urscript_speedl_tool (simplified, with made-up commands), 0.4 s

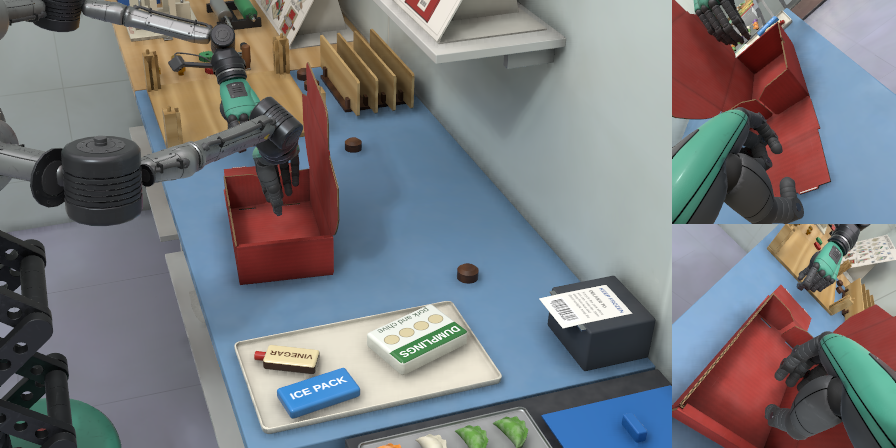R -111 851 1427, 12 99 3, -24 0 97, 29, tips 15 25 125, 21 68 126, 4 69 125, -13 69 122, -27 71 109. L -204 926 1747, 5 99 -13, -34 13 93, 17, tips 17 -24 106, 17 -69 107, 6 -43 73, -10 -40 65, -22 -39 59. Base. Camera 975, -1 53 85, 100 1 0

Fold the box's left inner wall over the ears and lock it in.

right: speedl(in_tool([0.017, 0.020, 0.162, 0.00, 0.11, 0.00]), a=5)
right: rq_move(179)
right: set_thumb([0.000, 0.000, 0.000])
right: set_index([0.000, 0.000, 0.000])
right: set_middle([0.000, 0.000, 0.000])
right: set_ring([0.000, 0.000, 0.000])
right: set_little([0.000, 0.000, 0.000])
left: speedl(in_tool([-0.001, 0.022, 0.058, 0.00, 0.00, 0.00]), a=5)
left: rq_move(196)
left: set_thumb([0.000, 0.000, 0.000])
left: set_index([0.000, 0.000, 0.000])
left: set_middle([0.000, 0.000, 0.000])
left: set_ring([0.000, 0.000, 0.000])
left: set_little([0.000, 0.000, 0.000])
set_base([0.000, 0.000, 0.000])
